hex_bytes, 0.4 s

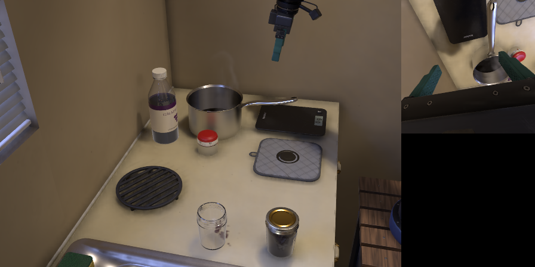R 213 534 1285, -15 99 4, -26 0 -96, 110. Camera 789, -2 54 84, 100 4 0

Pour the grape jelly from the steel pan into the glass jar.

615A35AD9811709805000
